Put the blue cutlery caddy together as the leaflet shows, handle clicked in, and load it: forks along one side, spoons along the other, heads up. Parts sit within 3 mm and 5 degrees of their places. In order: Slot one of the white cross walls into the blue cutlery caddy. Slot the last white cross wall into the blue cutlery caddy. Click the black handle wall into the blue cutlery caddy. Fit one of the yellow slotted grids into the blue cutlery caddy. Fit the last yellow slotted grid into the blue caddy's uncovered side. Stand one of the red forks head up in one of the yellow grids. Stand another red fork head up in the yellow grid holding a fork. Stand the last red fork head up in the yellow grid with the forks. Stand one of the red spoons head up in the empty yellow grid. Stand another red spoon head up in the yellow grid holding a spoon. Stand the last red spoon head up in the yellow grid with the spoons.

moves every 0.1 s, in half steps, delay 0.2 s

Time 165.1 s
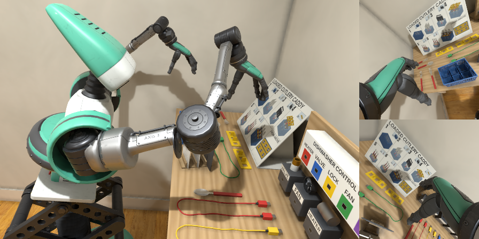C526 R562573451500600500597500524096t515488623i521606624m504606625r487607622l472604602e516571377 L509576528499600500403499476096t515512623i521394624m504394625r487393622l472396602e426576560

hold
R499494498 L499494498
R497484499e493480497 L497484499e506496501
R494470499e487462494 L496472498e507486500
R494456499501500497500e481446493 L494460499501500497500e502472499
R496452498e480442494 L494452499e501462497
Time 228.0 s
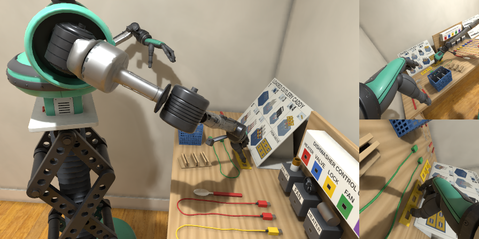C526 R575642463550587501497500600036t515511625i515582625m506544574r490540566l479539560e507560381 L483572544524587457411537526096t515512623i521394624m504394625r487393622l472396602e380578550

Rt500503500i500495500
Rt500499500i500499500
Rt500510499i500490499m500500499r500500499l500500499
Rt501521496i502480496m500500497r500500497l500500497
Rt502530494i503472493l501500497
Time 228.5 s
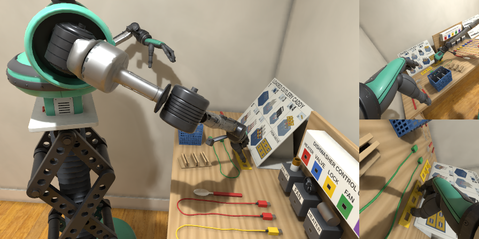C526 R575642463550587501497500600034t515512625i515578626m506544574r490540566l479539560e507560381 L483572544524587457411537526096t515512623i521394624m504394625r487393622l472396602e380579550

R500496500t502528494m500500497r500500497
R500492500t502530493i504470492m500500497r500500497l501501497
R500480500m500500497
R498466501m500500497r500500497
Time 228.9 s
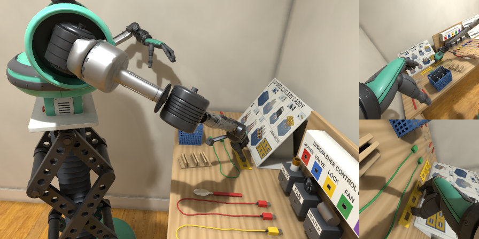C526 R575641463550587501497500600030t515515624i515576625m506544571r490540563l479539557e507560381 L483572544524587457411537526096t515512623i521394624m504394625r487393622l472396602e380579550

R493448504500498500500m500500497r500500497l500500498e510468482
R484436513501498502500e510458479
R468428524502498503500i502470491m500500497r500501497l500500498
R451424534503496505500
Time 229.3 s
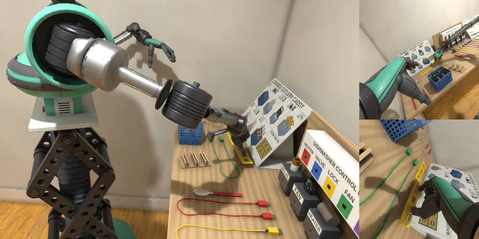C526 R574634464550587502496500600030t515515624i517576626m506544567r490540559l479540554e508556379 L483572544524587457411537526096t515512623i521394624m504394625r487393622l472396602e380579550

R437424543502496506500
R426428548502496506500t503530493m500501498r500501499l500501499
R419434548502498506500
R415442548502498506500
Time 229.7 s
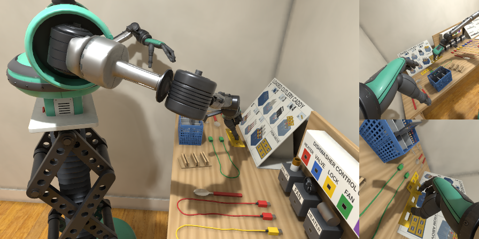C526 R564619471547588504494498600030t515515625i516576625m506544564r490541557l479540552e509548375 L483572544524587457411537526096t515512623i521394624m504394625r487393622l472396602e380579551

R413446550502498503500r499501499l500501499
R410452549502498503500
R408460550
R408466550e508494531
